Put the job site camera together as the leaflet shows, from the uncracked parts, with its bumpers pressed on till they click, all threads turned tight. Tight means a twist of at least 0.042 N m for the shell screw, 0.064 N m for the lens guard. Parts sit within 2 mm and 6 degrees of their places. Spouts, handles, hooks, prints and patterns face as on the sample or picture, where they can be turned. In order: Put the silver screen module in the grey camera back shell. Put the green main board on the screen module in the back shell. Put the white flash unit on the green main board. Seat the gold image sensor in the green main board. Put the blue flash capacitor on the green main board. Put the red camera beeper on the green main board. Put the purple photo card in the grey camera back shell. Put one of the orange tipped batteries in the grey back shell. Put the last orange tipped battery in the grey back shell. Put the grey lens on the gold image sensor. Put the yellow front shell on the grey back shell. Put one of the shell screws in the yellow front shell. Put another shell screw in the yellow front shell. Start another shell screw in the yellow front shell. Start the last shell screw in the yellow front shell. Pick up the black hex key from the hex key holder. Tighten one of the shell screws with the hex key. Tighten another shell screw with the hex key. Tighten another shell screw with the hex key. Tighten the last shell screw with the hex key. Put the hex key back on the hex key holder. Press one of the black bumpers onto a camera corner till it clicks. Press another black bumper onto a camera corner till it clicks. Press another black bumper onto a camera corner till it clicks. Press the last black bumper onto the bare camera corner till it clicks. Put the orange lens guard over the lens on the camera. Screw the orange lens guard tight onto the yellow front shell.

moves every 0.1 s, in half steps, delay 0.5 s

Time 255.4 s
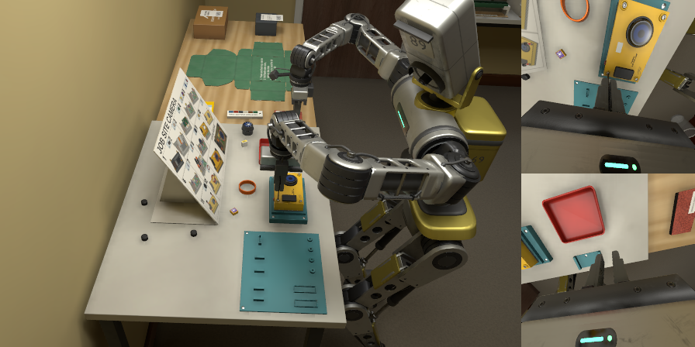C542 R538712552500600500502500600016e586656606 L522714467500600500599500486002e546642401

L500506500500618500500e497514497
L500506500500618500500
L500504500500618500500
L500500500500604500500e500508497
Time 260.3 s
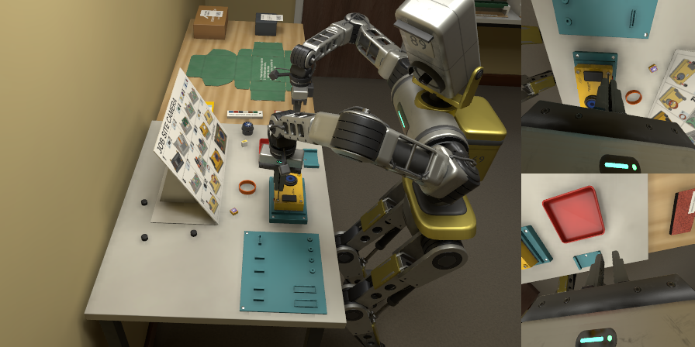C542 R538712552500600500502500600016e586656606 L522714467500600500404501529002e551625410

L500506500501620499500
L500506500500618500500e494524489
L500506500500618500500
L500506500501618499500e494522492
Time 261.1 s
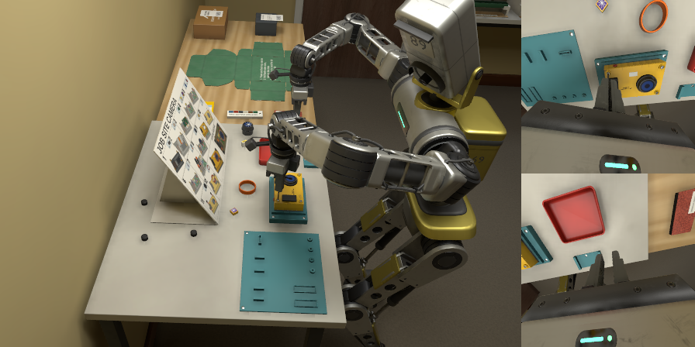C542 R538712552500600500502500600016e586656606 L522714467500600499546501589002e547635404

L500506500501618499500
L500506500501618499500e497518494
L501506501500620500500
L501506501500620500500e497516497
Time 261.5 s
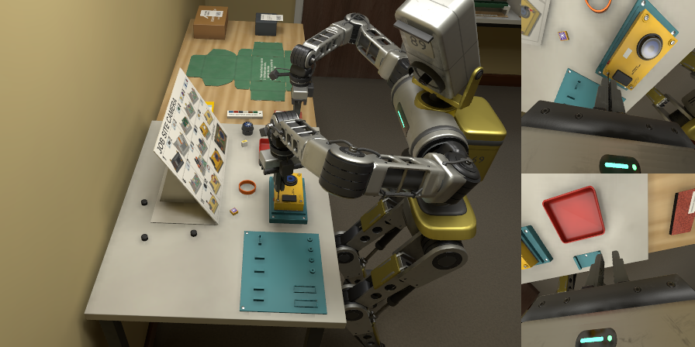C542 R538711552500600500502500600016e586656606 L522714467500600500598500521002e546640402

L500506500501618499500
L500506500501618499500e497514497
L501506501500618500500
L501504501500620500500
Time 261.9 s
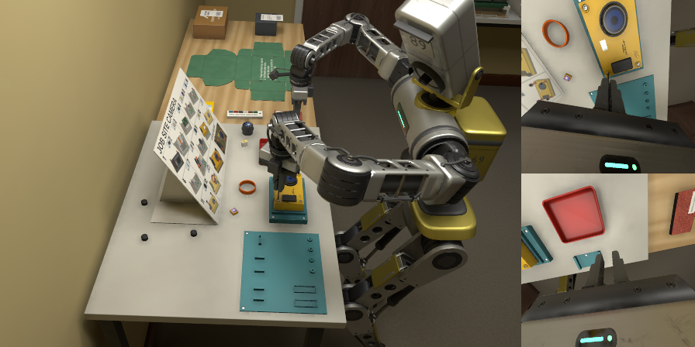C542 R538712552500600500502500600016e586656606 L522714467500600500585500447002e546643400

L500500500500604500500e500510494
L501492499501520499500
L501486499501430499500
L500488500500390500500e504480501
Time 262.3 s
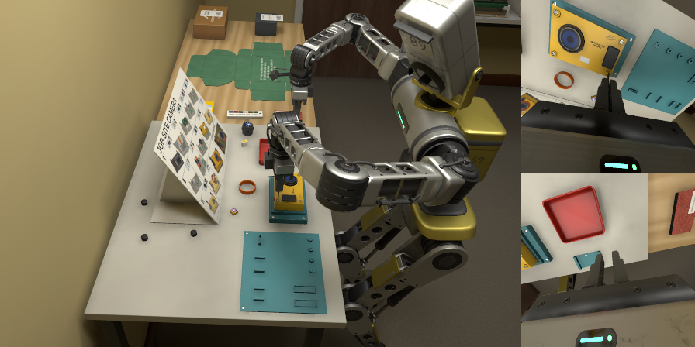C542 R538712552500600500502500600016e586656606 L522714467500600500513500401002e545646400

L500496500500382500500e503478506
L500498500499382499500
L500500500499382499500
L500500500500382500500e504482504
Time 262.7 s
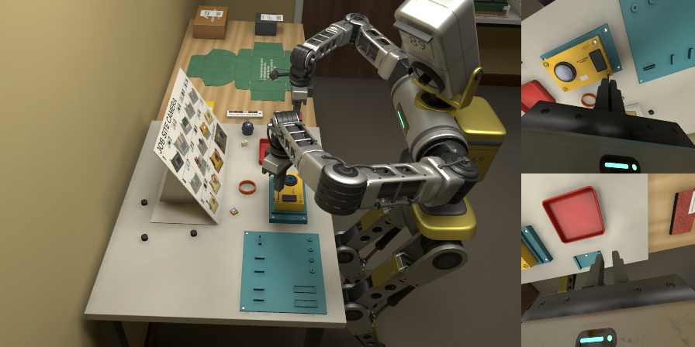C542 R538712552500600500502500600016e586656606 L522713467500600500447500416002e545648399

L500500500500380500500
L500500500500380500500
L500500500500382500500e504482504
L500500500500382500500
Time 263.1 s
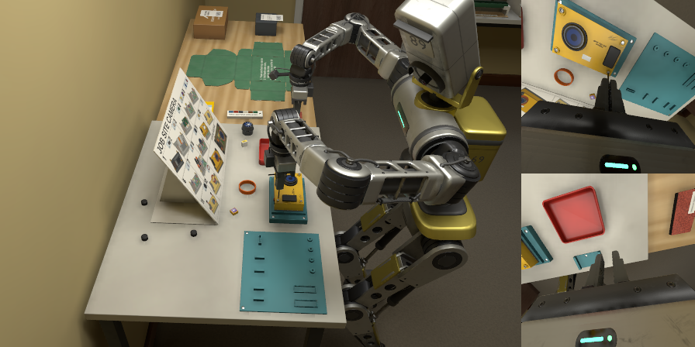C542 R538711552500600500502500600016e586656606 L522712467500600500529500404002e546644400

L503500500500382500500e504478510
L500500500500382500500
L500500500501380499500e506478508
L501500501501380499500
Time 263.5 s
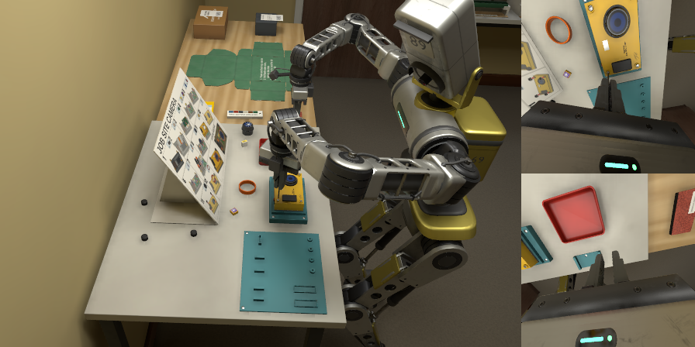C542 R538712552500600500502500600016e586656606 L522712467500600500593500463002e546641401

L501498501500382500500
L500500500500382500500e507476513
L500500500500382500500
L499500501500382500500e507474515
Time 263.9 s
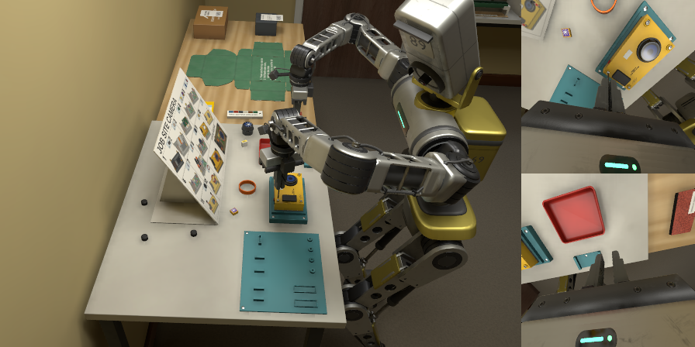C542 R538711552500600500502500600016e586656606 L522712467499600500587501549002e547636402

L500500500501380499500
L500502500501380499500e510474518
L500506500500382500500
L499504501500382500500e502492510
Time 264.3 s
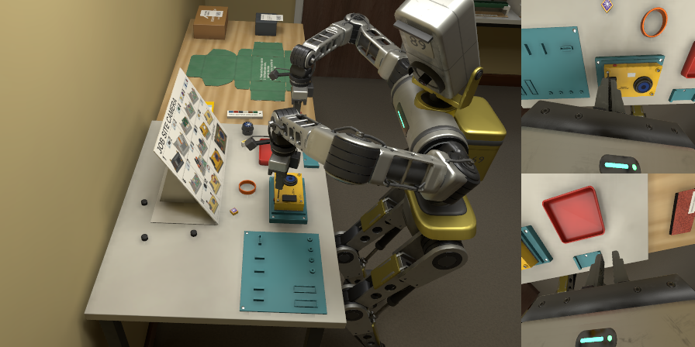C542 R538712552500600500502500600016e586656606 L522712467500600500517500599002e549632405

L500502500500390500500
L499502499500430500500
hold
L500500500500496500500
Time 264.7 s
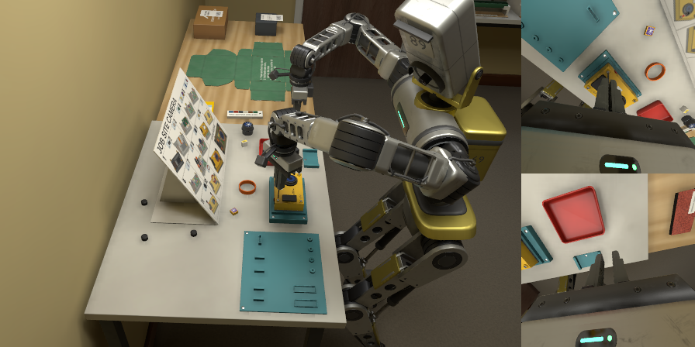C542 R538712552500600500502500600016e586656606 L522712467500600500442500581002e550626408

hold
L500500500
hold
L500508500
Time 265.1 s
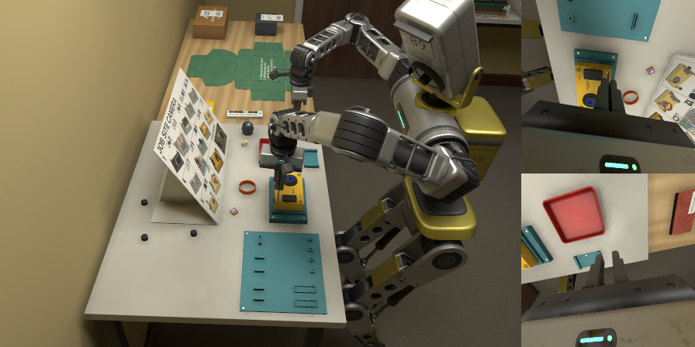C542 R538712552500600500502500600016e586656606 L522713467500600500401500510002e551624410

L500514500500502500500
L500510500500506500500
L500510500501510499500
L500510500501508499500
hold
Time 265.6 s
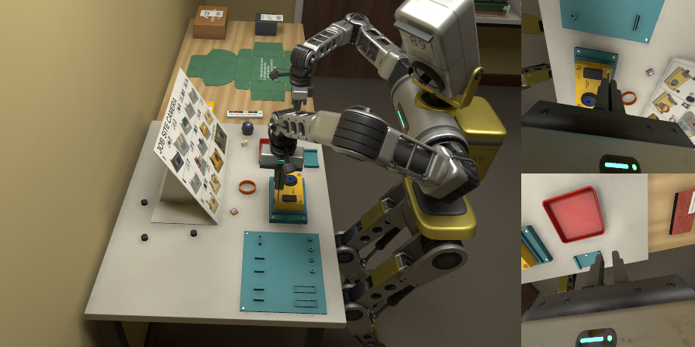C542 R538712552500600500502500600016e586656606 L522713467500600500400500508002e551624410

hold
L500504500500498500500
L500496500501494499500
hold
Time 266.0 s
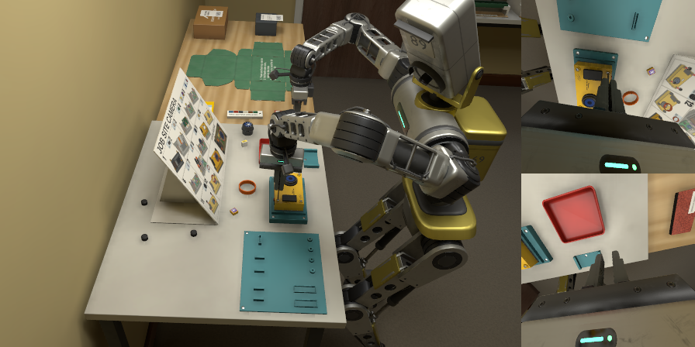C542 R538712552500600500502500600016e586656606 L522713467500600500401500513002e551625410

L500498500
L500506500
L500512500
L500510500499506499500
L500508500500510500500
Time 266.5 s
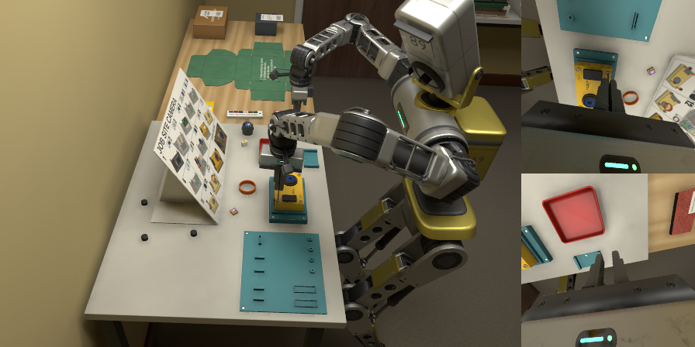C542 R538712552500600500502500600016e586656606 L522713467500600500401500512002e551625410

L500506500500508500500
hold
hold
L500506500500548500500e496510496
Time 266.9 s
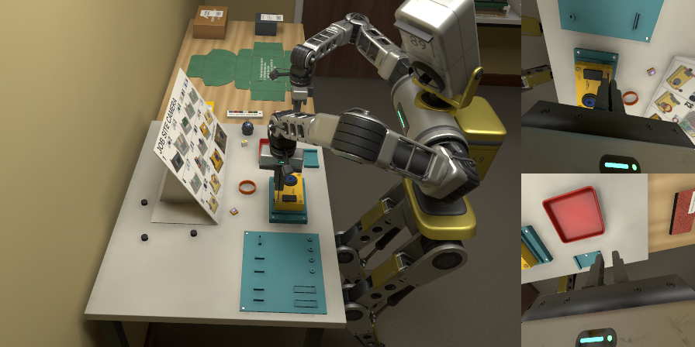C542 R538711552500600500502500600016e586656606 L522713467501600501401500511002e551625410

L500506500500598503500
L500506500501616501500
L500506500500616500500e491526483
L500506500500616500500
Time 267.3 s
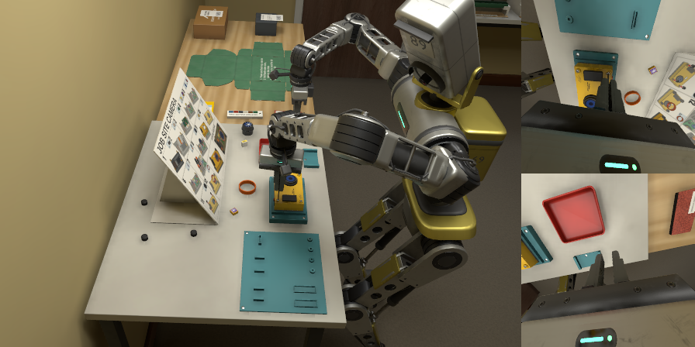C542 R538711552500600500502500600016e586656606 L522714467501600500401501516002e550626410

L500506500500618500500e493524487
L500506500500618500500
L500506500500618500500e494522489
L500506500500618500500
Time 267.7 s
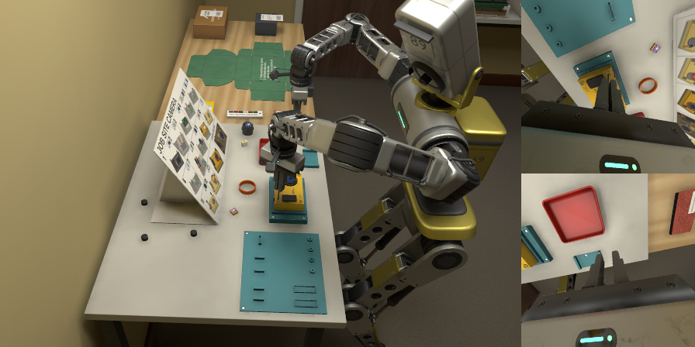C542 R538712552500600500502500600016e586656606 L522714467500600500426500567002e549629407

L500506500501618499500
L500506500501618499500e496522490
L500506500500618500500
L499506501500618500500e496518493
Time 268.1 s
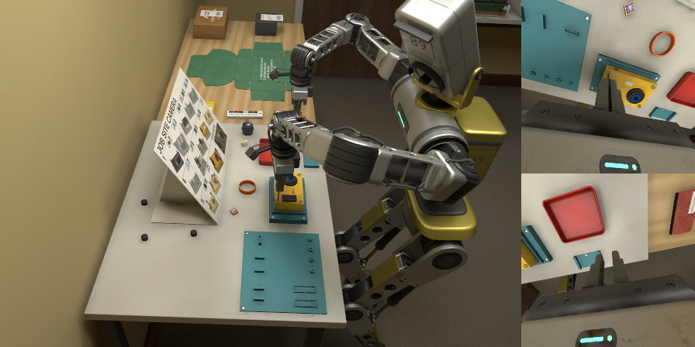C542 R538712552500600500502500600016e586656606 L522714467500600500492500600002e548634404

L500506500501616499500
L500506500501616499500e497518492
L500506500500618500500
L501506501500618500500e497514497
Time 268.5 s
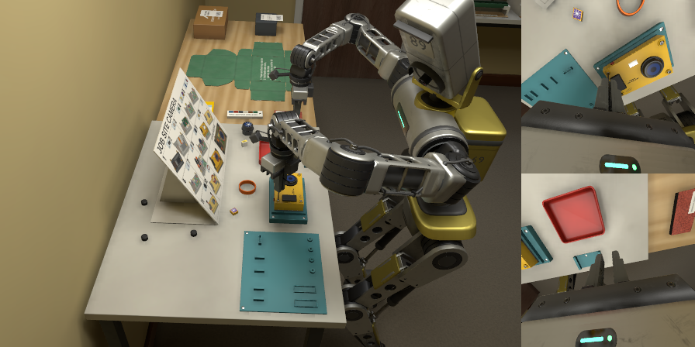C542 R538712552500600500502500600016e586656606 L522714467500600500579500562002e547638402

L500506500501618499500
L500506500501618499500
L501506501500618500500e497514497
L501506501500618500500
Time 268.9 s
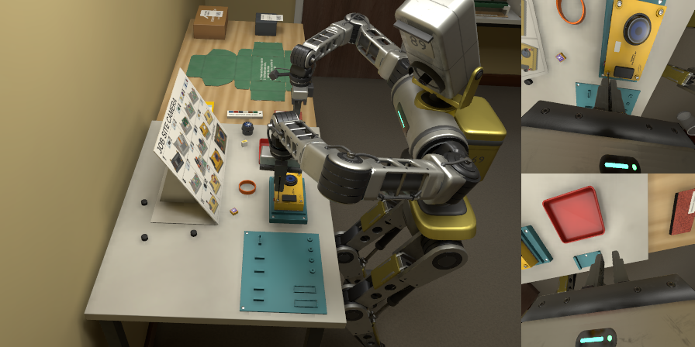C542 R538711552500600500502500600016e586656606 L522714467500600500598500480002e546642401

L501506501500614500500
L500506500501594499500e499510499
L501506499501574499500
L501506499500564500500
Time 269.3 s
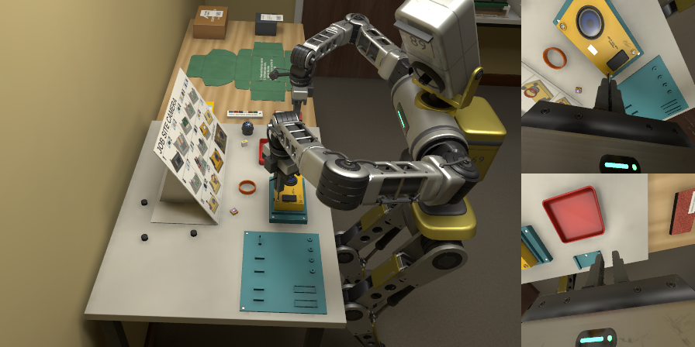C542 R538712552500600500502500600016e586656606 L522714467500600500547500412002e545646400

L501506499500558500500
L500506500499536499500
L500506500499514499500
hold
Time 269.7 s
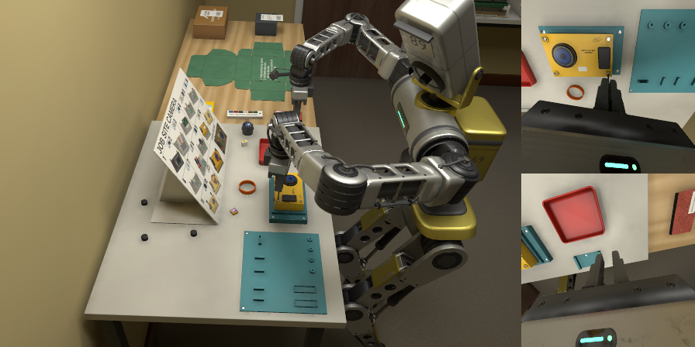C542 R538712552500600500502500600016e586656606 L522714467500600500476500403002e545648399

L501506499
L501506499500500500500
L501504499500488500500
L501500499500476500500
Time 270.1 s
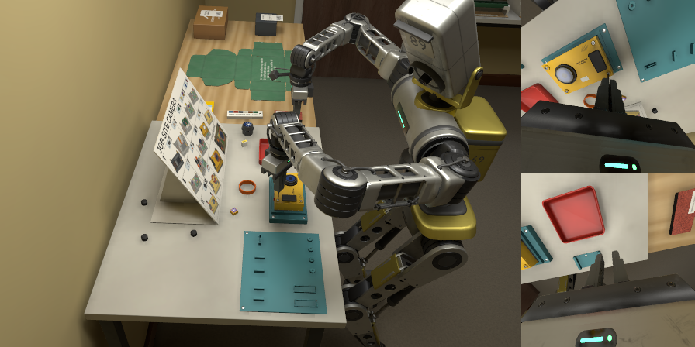C542 R538712552500600500502500600016e586656606 L522714467500600500436500423002e545649399

L501492499499482499500
L500482500499488499500e503482503
L500472503500468500500
L500470503500442500500
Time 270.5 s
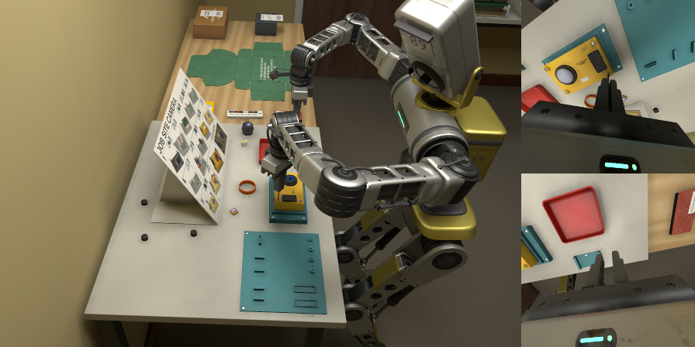C542 R538712552500600500502500600016e586656606 L522714467500600501437500423002e545649399

L500472506497422500500
L500476508497410500500e502472516
L500480511494406500500e500470523
R500496500 L502482513493406499500e499474527
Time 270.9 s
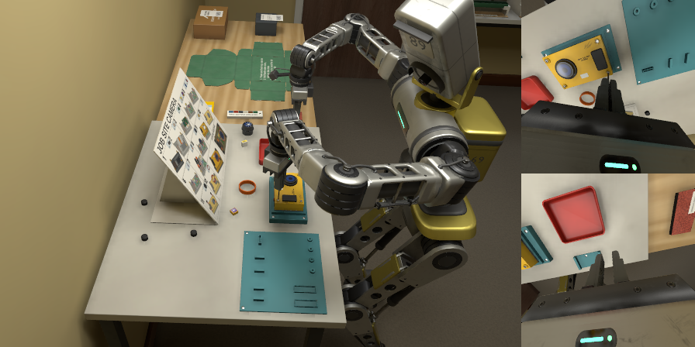C542 R538712552500600500502500600016e586656606 L522711467500600500449500414002e545647399

R497472492500492508500 L502486516490406496500e496478535
R494446480500480517500 L503490517489406492500e495482540
R491438452498468528500 L506492517487406487500e493490538
R486444422495460537500 L506492520487408485500e492496537
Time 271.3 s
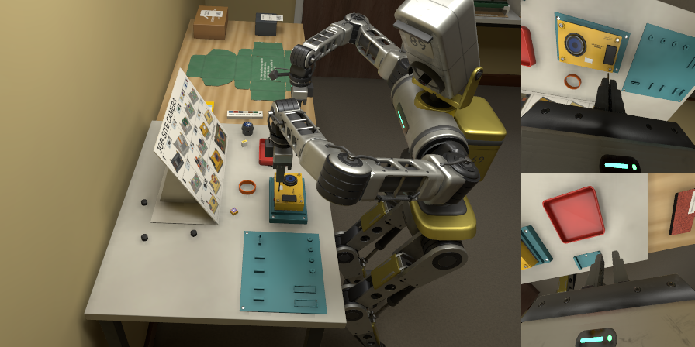C542 R538711552500600500502500600016e586656606 L522706469500600499507499400002e546642401

R484464401491454541500 L507494521488408478500e492502534
R484480390486452540500 L509496525491406472500e493510524
R487488384481452540500 L509498528497406466500e492518511
R487490381478450540500 L509496531502406460500e493526493
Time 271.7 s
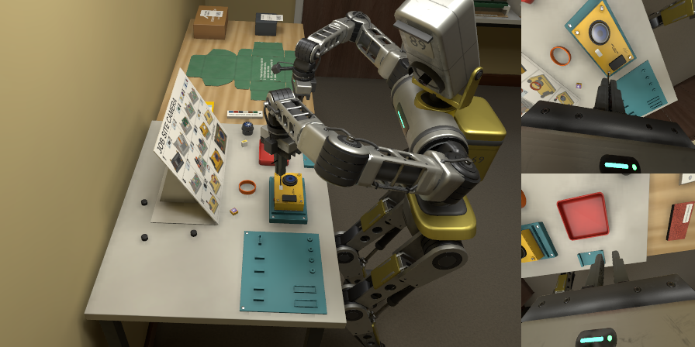C542 R537704548491600499492500600016e586655606 L523703472508599493570490430002e545638408

R490494381476452536500 L508496535511408457500e494534472
R491500386475456531500 L505498538518410456500e498550448
R493514407478466523500 L501506537525420460500e499566438
R498524434483476514500 L500512531525436469500e505570438
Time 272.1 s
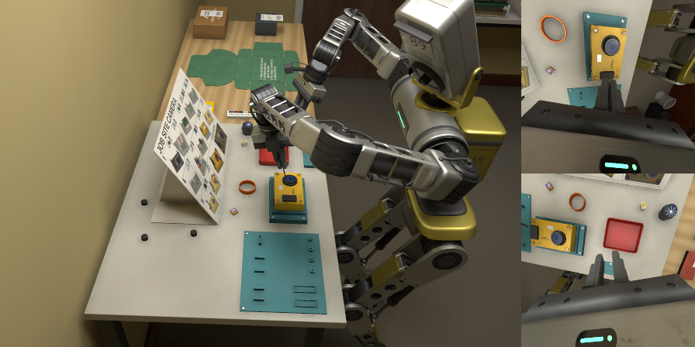C542 R534697530467593487463500593016e581651603 L524701476527596496595473484002e543638416

R498518465490488507500 L500508520515462481500e507548459
R500508489
hold
R500502503500500500500
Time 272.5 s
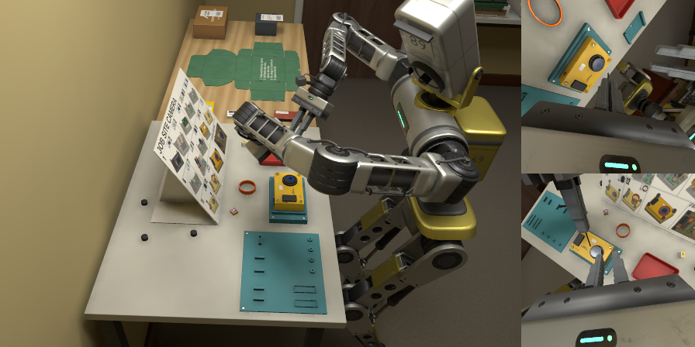C542 R532695504453578458433499574016e572653598 L526701484548583529572444542002e542645410

hold
R499502499
R487516487
R474532478
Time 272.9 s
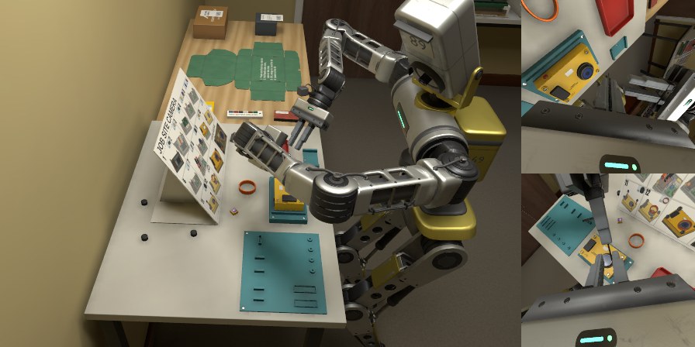C542 R532699495453571447425500566016e568657595 L526702488547570553546429553002e543656402

R476532476
R483524483
R491512492
hold
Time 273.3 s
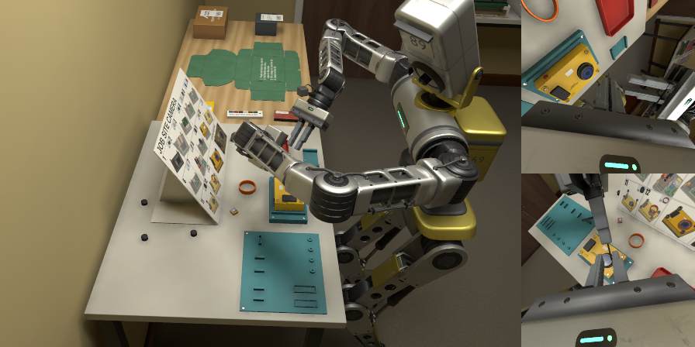C542 R532699495453571447425500566016e568658595 L526702488547571553547429553002e543655402

R500500500
hold
R500500500500502500484
hold
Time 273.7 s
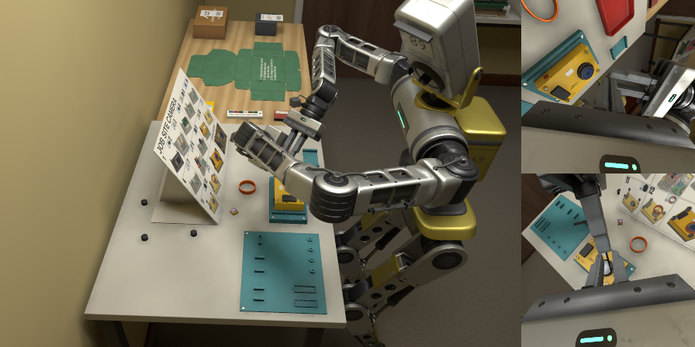C542 R527705490453571447425500566016e563661591 L526702488547571553547429553002e543655402

hold
hold
hold
hold
L500500500500498500518
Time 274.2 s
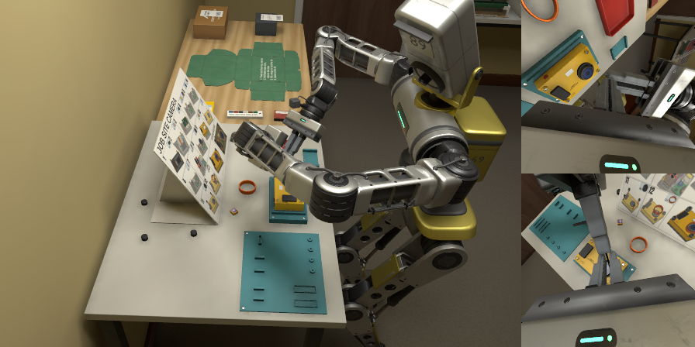C542 R527705490453571447425500566002e563661591 L526702488547571553547429553002e543655402

hold
L500500500500500500500
hold
L493490490
L481470476
L471454466
L467450465
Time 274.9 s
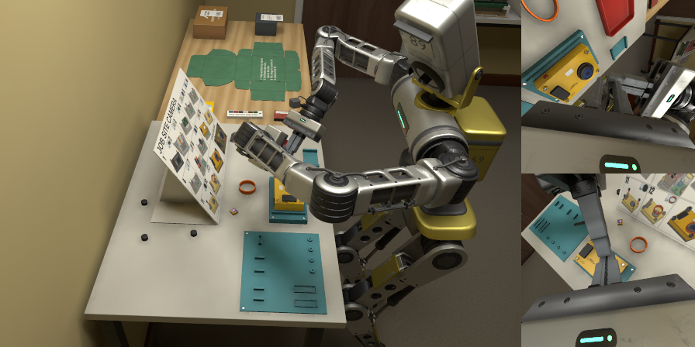C542 R527705490453571447425500566002e563661590 L526702488547571553546429553020e543655401

R509506514507512493500 L480468455497500503500e508498480
R523514536518536479500 L501494439492498509500
R536520552525558466500e473468471 L519516421483494514500
R540522559526572459500 L527524403475492520500
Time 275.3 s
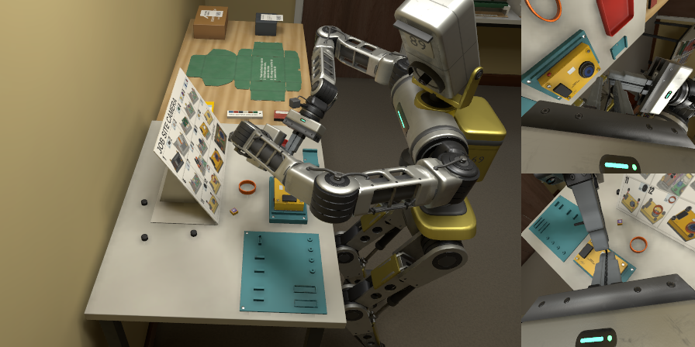C542 R526705490453571447425500567002e563661590 L524699486547571553547429553020e543655401

R540520559522580457500 L530526392469492523500
R540518553514584457500 L528526388466492526500e563474427
R540516550505584460500 L528526388464490526500e566474435
R542516546501582465500 L528526388464490526500
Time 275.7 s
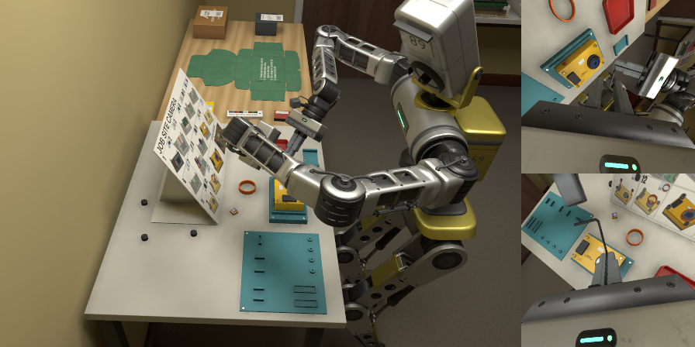C542 R529707494453577457434501575002e561660589 L520693476544574551548432555020e546653395

R540514542495582470500 L528526388464492523500
R537514539493582476500e520508525 L527528389465492522500
R536520538490582482500e529508534 L524534401469492517500
R533524535490582487500 L522544420476494513500
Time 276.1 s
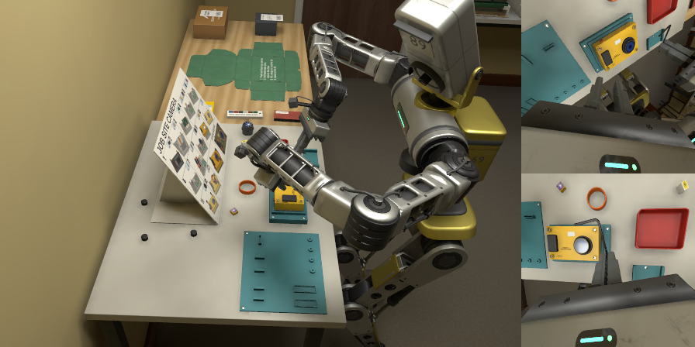C542 R537711506466594494486501599002e555655581 L526698453527589536554455571020e558648378

R529530534491582492500 L513540449483496509500
R526536531493582493500 L505520477
R522544527494582497500
R519554521497580500500
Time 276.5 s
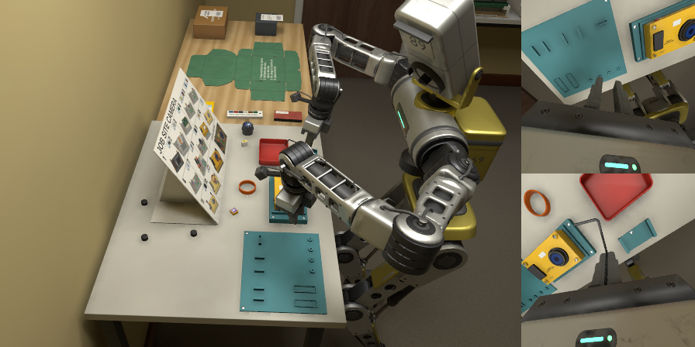C542 R546714515490599505547500588002e558657585 L532704428507599512554486583020e573648365

R514558517499564499500
R507560510500534500500
R504552504
R501536501
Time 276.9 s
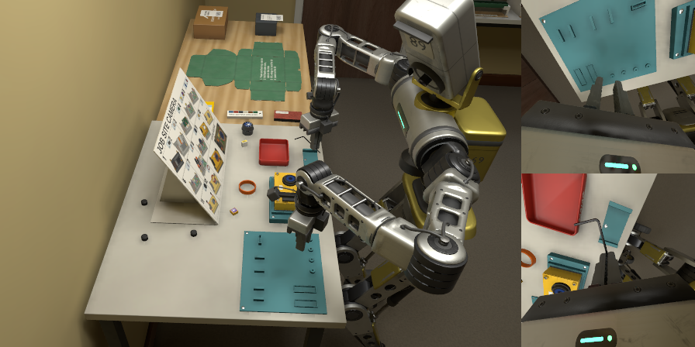C542 R553721523499600501590500544002e565662593 L535712417500600500552500586020e580651360

R500518500e499502499
R500506500
hold
hold
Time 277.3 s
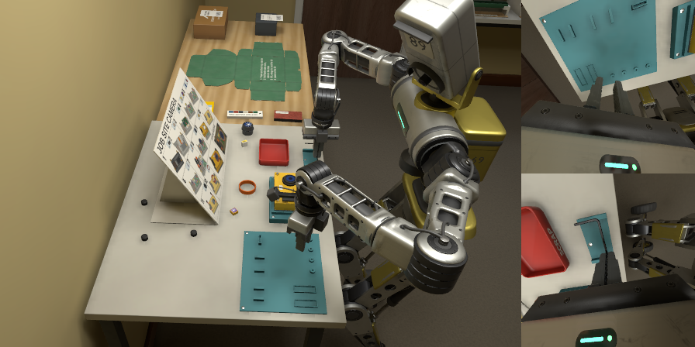C542 R556733526500600500600500500002e570669596 L535711417500600500552500585020e580651360

hold
R500506500499500499512 L469510512500500500508
L437518522501502501500
R497504500500500500500 L413526532507516510500
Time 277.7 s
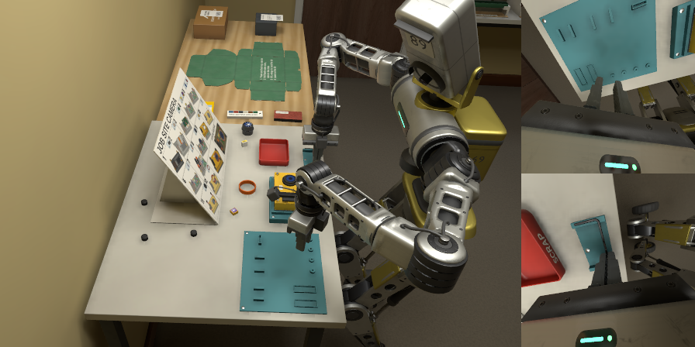C542 R556738527500600500600500500002e570670596 L535711416500600500552500585020e580651361

L400528540516530521500e457506527
L393530544526546531500e473514516
R500496500 L392530548534558536500
R500484500 L395530548534552531500
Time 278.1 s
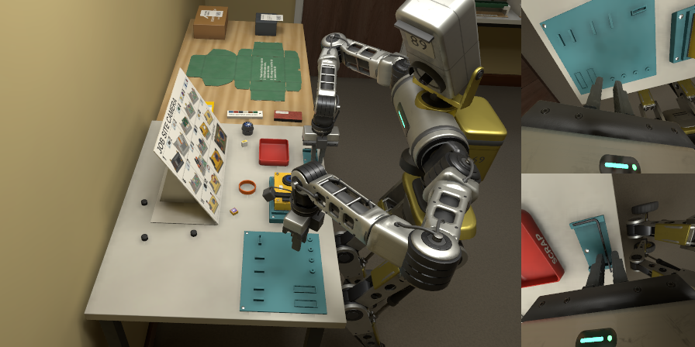C542 R556738527500600500600500500014e570670596 L531713418500600500552500585020e578651362

R500466500500498500500 L395530545527540524500
R500444500500484500500 L396532541517522514500
R499424501500466500500 L399534538506508506500e433528572
R493410510500450500500 L399532538e431522589
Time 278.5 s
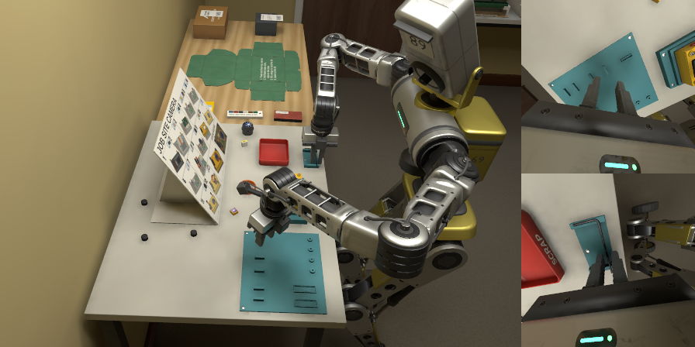C542 R556739527500600500600500500014e570671596 L509719427486598516573499568028e568652368

R485408521500440500500 L399530541
R469422543500434500500 L413526538
R456442563501430499500 L431520533
R447468577501432499500 L461510520
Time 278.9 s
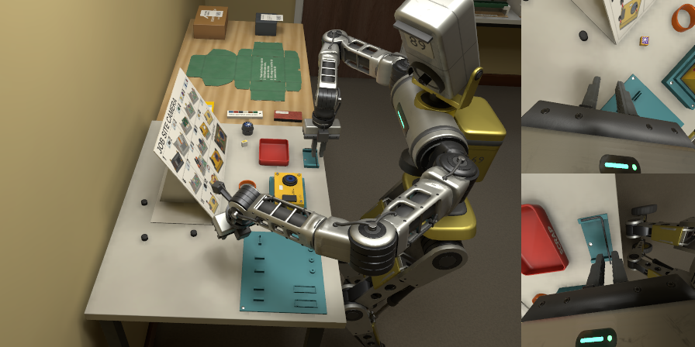C542 R556729527500600500600500508014e570667597 L487726437480591537588499548028e558661375

R443490581500436500500
R450510571500448500500
R461522554500462500500
R478520531503480500500
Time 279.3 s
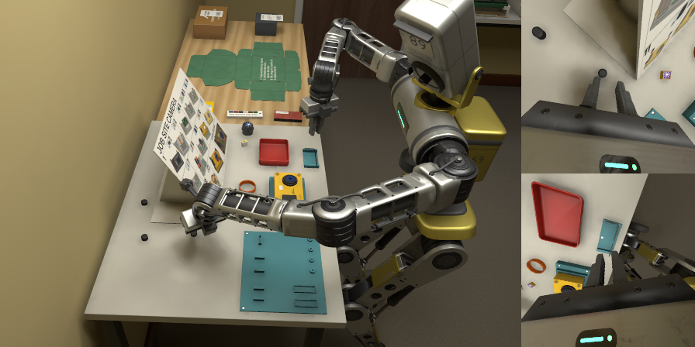C542 R551711533499600500586501552014e575659600 L467733445481591537588499548028e545668397

hold
hold
R500500497500500500500
R500500500 L500502500
